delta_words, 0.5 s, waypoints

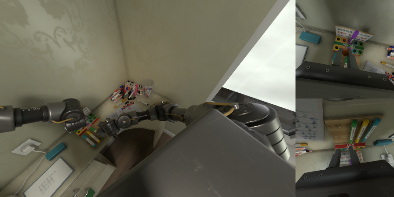R -327 658 294, -62 72 33, -40 7 -91, 27. L -449 583 286, -54 77 35, 55 0 84, 17. Base. Camera 759, 0 76 65, 100 0 0

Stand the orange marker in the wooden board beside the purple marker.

R right 0 L left 1 down 13 away 1 close 17 B500500500
